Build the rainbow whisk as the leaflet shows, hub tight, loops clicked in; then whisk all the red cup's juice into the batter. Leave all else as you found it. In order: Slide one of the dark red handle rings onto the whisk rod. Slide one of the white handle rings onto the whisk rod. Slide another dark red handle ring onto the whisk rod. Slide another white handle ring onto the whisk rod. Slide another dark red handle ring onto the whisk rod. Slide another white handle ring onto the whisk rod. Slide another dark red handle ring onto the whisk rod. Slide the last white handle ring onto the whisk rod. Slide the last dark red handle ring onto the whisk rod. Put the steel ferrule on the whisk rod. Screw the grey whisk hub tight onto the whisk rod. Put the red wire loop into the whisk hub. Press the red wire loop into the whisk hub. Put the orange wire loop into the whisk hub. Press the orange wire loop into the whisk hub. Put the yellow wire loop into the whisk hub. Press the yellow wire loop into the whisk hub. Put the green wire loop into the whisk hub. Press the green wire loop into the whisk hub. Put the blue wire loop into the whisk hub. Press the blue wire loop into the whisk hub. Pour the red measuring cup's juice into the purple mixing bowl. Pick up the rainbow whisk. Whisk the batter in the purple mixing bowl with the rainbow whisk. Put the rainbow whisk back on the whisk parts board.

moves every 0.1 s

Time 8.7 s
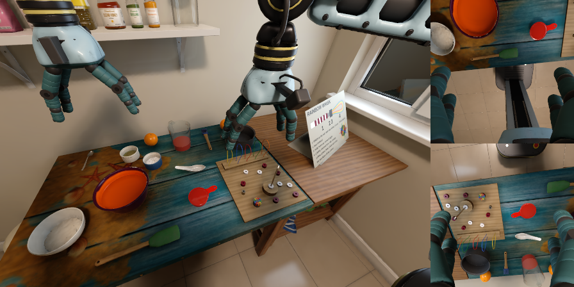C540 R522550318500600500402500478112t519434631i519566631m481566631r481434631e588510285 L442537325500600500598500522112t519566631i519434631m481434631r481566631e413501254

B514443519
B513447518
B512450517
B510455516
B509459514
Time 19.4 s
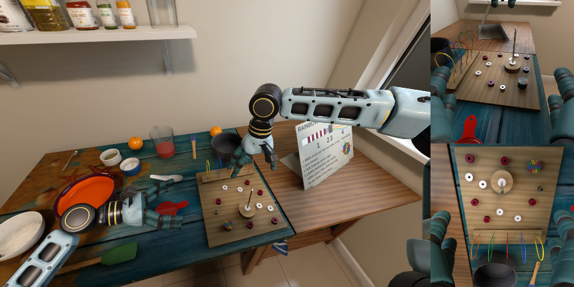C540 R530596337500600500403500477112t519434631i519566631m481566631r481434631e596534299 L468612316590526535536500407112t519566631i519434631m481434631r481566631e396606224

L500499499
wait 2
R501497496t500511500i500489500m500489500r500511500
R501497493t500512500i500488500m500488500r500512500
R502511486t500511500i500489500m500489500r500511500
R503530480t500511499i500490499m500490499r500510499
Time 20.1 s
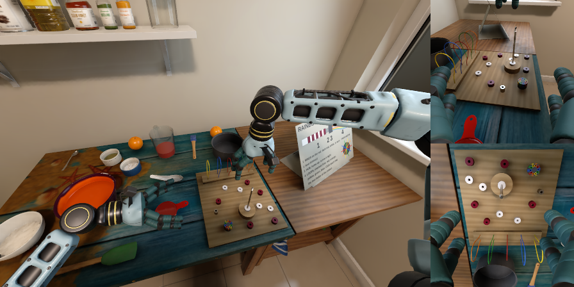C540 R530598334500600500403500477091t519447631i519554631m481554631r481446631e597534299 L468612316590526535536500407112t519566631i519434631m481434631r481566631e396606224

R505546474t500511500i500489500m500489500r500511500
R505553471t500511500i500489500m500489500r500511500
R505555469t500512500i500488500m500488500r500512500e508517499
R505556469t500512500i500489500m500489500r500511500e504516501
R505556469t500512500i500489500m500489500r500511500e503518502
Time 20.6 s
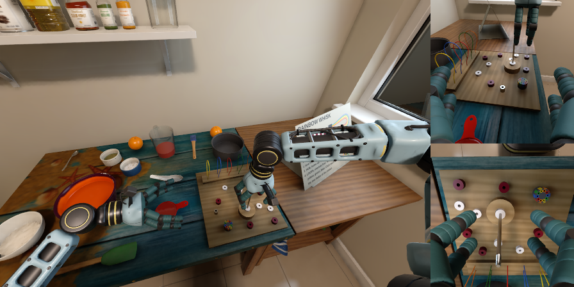C540 R532622322500600500403500477056t519465631i519538631m481538631r481462631e601542298 L468612316590526535536500407112t519566631i519434631m481434631r481566631e396606224

R505555469t500510500i500488500m500488500r500512500e504527502
R504552470501500500500t500505500i500490500m500490500r500510500e501529503
R504548473t500503500i500495500m500495500r500505500e503532501
R503539481t500505499i500494499m500494499r500506499
R502529488t500513497i500483495m500483495r500517495
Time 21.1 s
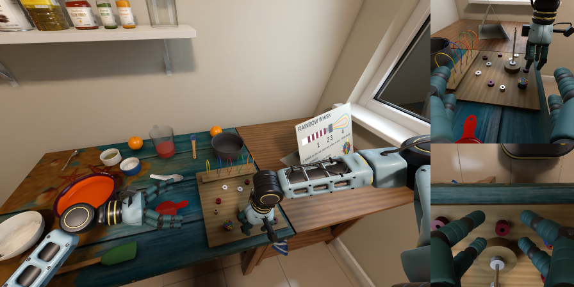C540 R534643311500600500403500477035t519475631i519526631m481526631r481474631e601553299 L468612316590526535536500407112t519566631i519434631m481434631r481566631e396606224

R501517495t500499500i500499500m500499500r500501500
Rt500496501
hold
hold
hold
R500499501
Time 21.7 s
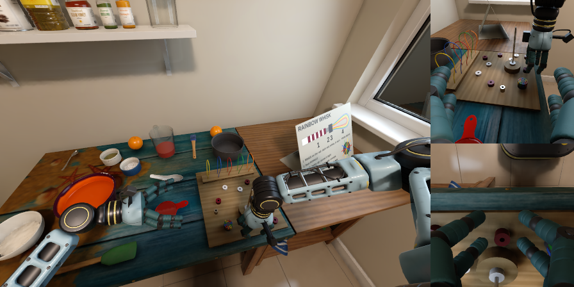C540 R534646310500600501403500477036t519474631i519526631m481526631r481474631e601556300 L468612316590526535536500407112t519566631i519434631m481434631r481566631e396606224

R500499502499501500500
hold
hold
hold
hold
R500507499501499501500t500505500i500495500m500495500r500505500
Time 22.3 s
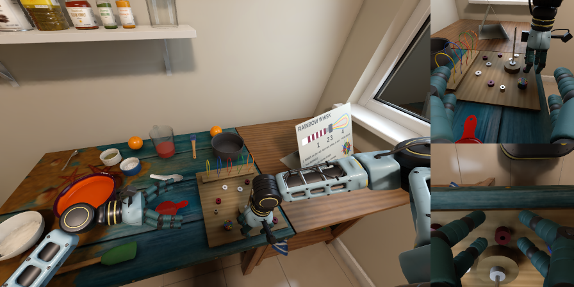C540 R534646311500600500402500478036t519474631i519526631m481526631r481474631e601555300 L468612316590526535536500407112t519566631i519434631m481434631r481566631e396606224

R500513499
R500512499t500505500i500495500m500495500r500505500
R500506499t500505500i500495500m500495500r500505500
Rt500505500i500495500m500495500r500505500
Rt500505500i500495500m500495500r500505500
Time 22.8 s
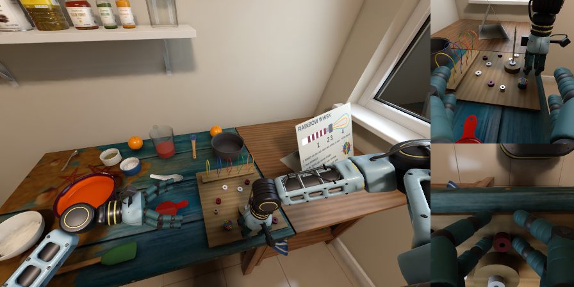C540 R534650311499600500403499477021t519482631i519519631m481519631r481481631e600557300 L468612316590526535536500407112t519566631i519434631m481434631r481566631e396606224

Rt500505500i500495500m500495500r500505500
Rt500505500i500495500m500499500r500501500
Rt500505500i500495500
Rt500505500i500495500
Rt500505500i500495500
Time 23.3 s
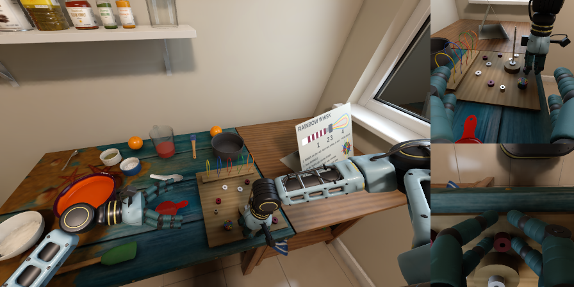C540 R534649311499600500403499477007t519489631i519512631m481518632r481482632e600557300 L468612316590526535536500407112t519566631i519434631m481434631r481566631e396606224

Rt500505500i500495500
Rt500505500i500495500
Rt500502499m500498499r500502499
Rt500503499i500495498m500493498r500507498
Rt500505497i500491495m500488496r500512496
Rt500503498i500495497m500493498r500507498
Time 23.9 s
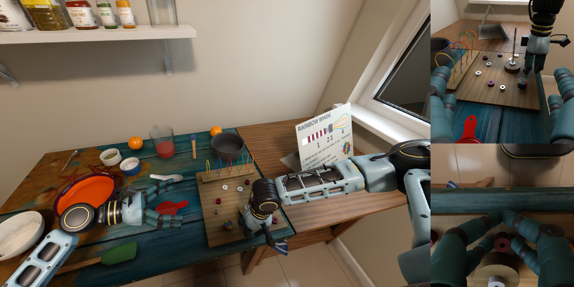C540 R534649311499600500403499477000t519494631i519506631m481517631r481483631e600557300 L468612316590526535536500407112t519566631i519434631m481434631r481566631e396606224

R500498499t500502499i500497498m500494498r500506498
R500490499
R500479499
R500464500
R500452499
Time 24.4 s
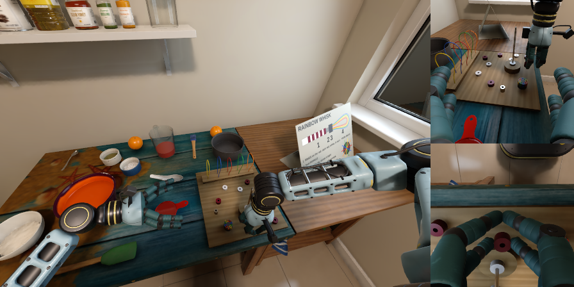C540 R534641311499600501403499477000t519494631i519507631m481517631r481483631e602555299 L468612316590526535536500407112t519566631i519434631m481434631r481566631e396606224

R500443499499500499500
R500438500e509478490
R500437504e505478492
R499438511e503478494
R498447521e496481500
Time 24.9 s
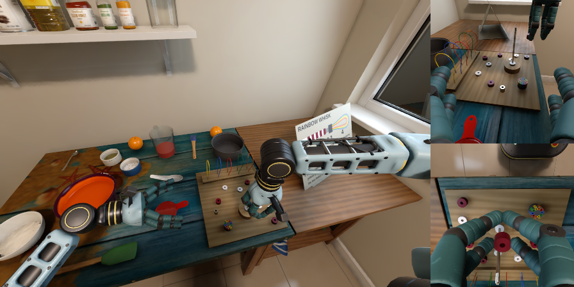C540 R534614314500600500403500477000t519494631i519507631m481517631r481483631e606546294 L468612316590526535536500407112t519566631i519434631m481434631r481566631e396606224

R497458530
R497470531
R497480525
R499488515
hold
